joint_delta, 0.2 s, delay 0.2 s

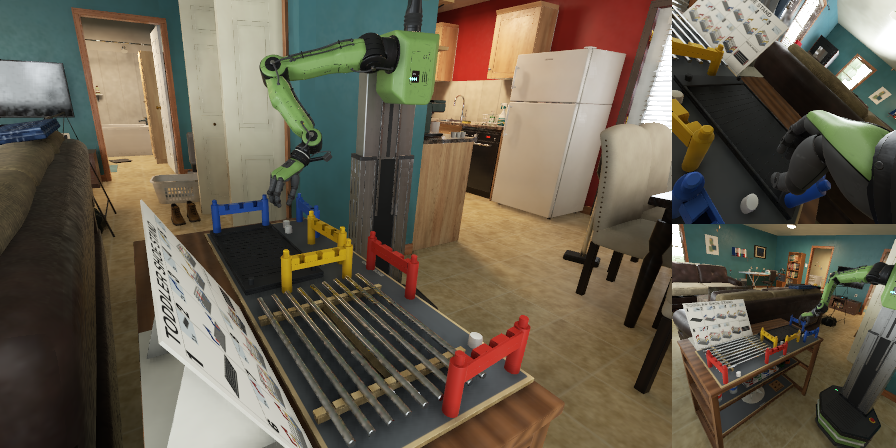R joints -55 75 114 -65 123, 253 -525 121, 1 -14 -99, 47 -87 13, 29, tips 15 25 124, 23 69 125, 6 69 125, -10 40 66. Torso joints 803. Base. Camera 1318 -725 441, -89 32 -34, 33 94 3

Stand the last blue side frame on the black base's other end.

R519395642278557499t500500500i500500500m500500500r500500500 B500500500
